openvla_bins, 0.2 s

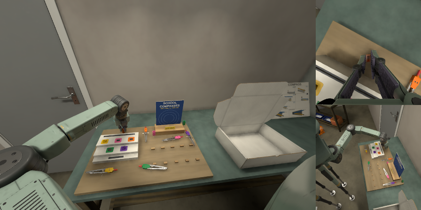R -238 159 709, -18 68 71, 82 -29 49, 12. Base. Camera 562, 0 -86 -51

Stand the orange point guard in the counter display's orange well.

128 122 124 127 129 128 17 128 128 128
